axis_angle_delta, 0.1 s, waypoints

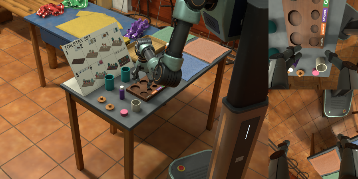R 293 -399 205, 0 0 -100, 0 100 0, 126, tips 0 -75 146, 12 74 147, -12 74 147. L 316 325 101, 0 0 -100, -90 -43 0, 63, tips 0 41 145, 12 -40 147, -12 -39 146. Base. Camera -974 910 1117, 74 -31 -60, -38 -93 1

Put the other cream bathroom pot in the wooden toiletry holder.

right position: 0.1 0.0 -0.1; rotation: -0.67 -0.75 0.03 0.1
left position: -2.8 2.5 -0.1; rotation: -0.03 0.65 0.76 0.5; gripper: 6.4; thumb: 0.0 0.0 0.0; index: 0.0 0.0 0.0; middle: 0.0 0.0 0.0
base: 0.1 0.0 0.0
